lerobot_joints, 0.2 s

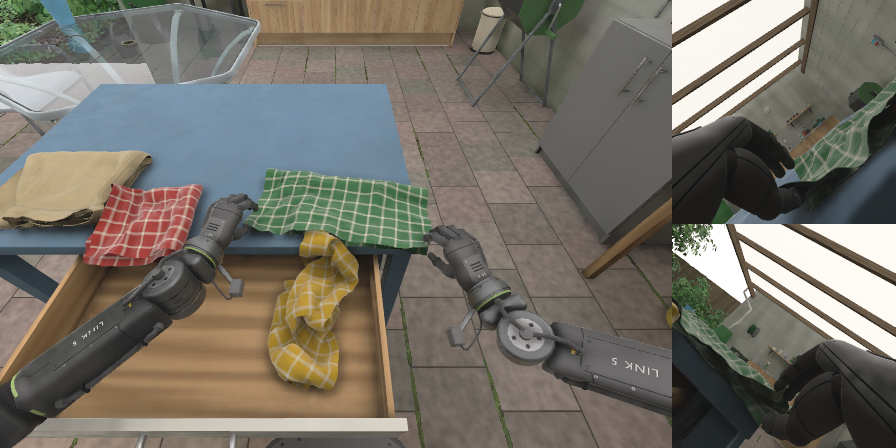R joints 22 72 -66 132 -62 -43 115, 452 -179 810, 74 29 -61, 57 23 79, 23, tips 13 21 104, 18 57 105, 3 56 106, -10 57 102, -23 58 91. L joints 6 50 -32 123 -29 -28 73, 523 171 819, 73 -24 -64, -61 20 -77, 19, tips 13 -24 104, 18 -55 105, 3 -55 105, -10 -55 102, -23 -56 91. Torso joints 597. Base. Head 0 50. Camera 129 0 1263, 64 0 -77, 0 -100 0
{"right_j1.pos": 21.6, "right_j2.pos": 72.0, "right_j3.pos": -66.2, "right_j4.pos": 131.5, "right_j5.pos": -62.1, "right_j6.pos": -43.2, "right_j7.pos": 115.4, "right_grip.pos": 28, "right_thumb_x.pos": 12.6, "right_thumb_y.pos": 21.4, "right_thumb_z.pos": 104.4, "right_index_x.pos": 17.6, "right_index_y.pos": 57.5, "right_index_z.pos": 105.5, "right_middle_x.pos": 3.2, "right_middle_y.pos": 56.4, "right_middle_z.pos": 105.5, "right_ring_x.pos": -10.3, "right_ring_y.pos": 56.8, "right_ring_z.pos": 102.5, "right_little_x.pos": -23.1, "right_little_y.pos": 58.2, "right_little_z.pos": 91.5, "left_j1.pos": 6.1, "left_j2.pos": 50.0, "left_j3.pos": -31.7, "left_j4.pos": 123.4, "left_j5.pos": -29.0, "left_j6.pos": -28.2, "left_j7.pos": 73.4, "left_grip.pos": 23, "left_thumb_x.pos": 12.6, "left_thumb_y.pos": -23.6, "left_thumb_z.pos": 104.3, "left_index_x.pos": 17.7, "left_index_y.pos": -55.0, "left_index_z.pos": 105.0, "left_middle_x.pos": 3.2, "left_middle_y.pos": -55.1, "left_middle_z.pos": 105.2, "left_ring_x.pos": -10.3, "left_ring_y.pos": -54.6, "left_ring_z.pos": 102.3, "left_little_x.pos": -23.1, "left_little_y.pos": -56.3, "left_little_z.pos": 91.5, "t1.pos": 597.4, "forward.pos": 0.0, "left.pos": 0.0, "turn_left.pos": 0.0, "pan.pos": 0.0, "tilt.pos": 49.9}

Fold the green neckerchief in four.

{"right_j1.pos": 21.6, "right_j2.pos": 72.0, "right_j3.pos": -66.2, "right_j4.pos": 131.5, "right_j5.pos": -62.1, "right_j6.pos": -43.2, "right_j7.pos": 115.4, "right_grip.pos": 28, "right_thumb_x.pos": 12.6, "right_thumb_y.pos": 21.8, "right_thumb_z.pos": 104.4, "right_index_x.pos": 17.8, "right_index_y.pos": 57.0, "right_index_z.pos": 105.6, "right_middle_x.pos": 3.2, "right_middle_y.pos": 56.7, "right_middle_z.pos": 105.6, "right_ring_x.pos": -10.3, "right_ring_y.pos": 56.6, "right_ring_z.pos": 102.4, "right_little_x.pos": -23.0, "right_little_y.pos": 58.7, "right_little_z.pos": 91.3, "left_j1.pos": 6.2, "left_j2.pos": 50.1, "left_j3.pos": -31.8, "left_j4.pos": 123.4, "left_j5.pos": -28.8, "left_j6.pos": -28.2, "left_j7.pos": 73.4, "left_grip.pos": 23, "left_thumb_x.pos": 12.5, "left_thumb_y.pos": -24.0, "left_thumb_z.pos": 104.3, "left_index_x.pos": 17.2, "left_index_y.pos": -55.3, "left_index_z.pos": 104.7, "left_middle_x.pos": 3.1, "left_middle_y.pos": -55.2, "left_middle_z.pos": 105.4, "left_ring_x.pos": -10.3, "left_ring_y.pos": -55.4, "left_ring_z.pos": 102.3, "left_little_x.pos": -23.1, "left_little_y.pos": -56.4, "left_little_z.pos": 91.4, "t1.pos": 597.4, "forward.pos": 0.1, "left.pos": -0.1, "turn_left.pos": 0.0, "pan.pos": -0.2, "tilt.pos": 49.9}
